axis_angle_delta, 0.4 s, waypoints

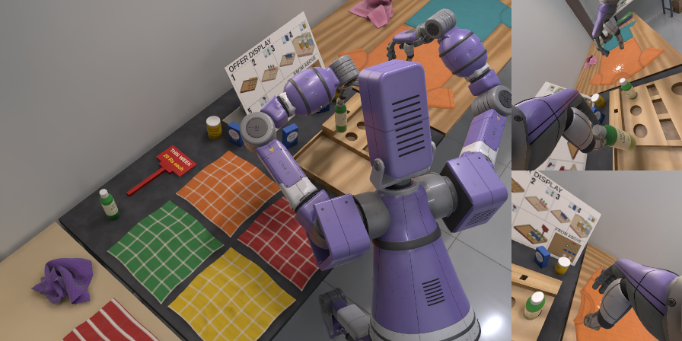R 637 -298 213, 0 0 -100, 96 27 0, 48, tips 15 15 125, 24 78 126, 6 78 125, -10 40 66. L 526 -33 210, 4 8 -100, -85 52 1, 9, tips 15 -29 125, 15 -62 126, 6 -45 65, -10 -42 57. Base. Camera -501 544 1256, 62 -17 -77, -31 -95 -3

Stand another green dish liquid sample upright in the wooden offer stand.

right position: 0.0 0.0 0.0; gripper: 4.8; thumb: 0.0 0.1 0.0; index: 0.0 0.0 0.0; middle: 0.0 0.0 0.0; ring: 0.0 0.0 -0.1
left position: 2.4 -10.8 -1.3; rotation: -0.10 -0.18 -0.98 2.8; gripper: 0.0; thumb: 0.1 -0.7 -0.2; index: 0.1 0.8 -0.2; middle: 0.0 0.0 0.0; ring: 0.0 0.0 0.0
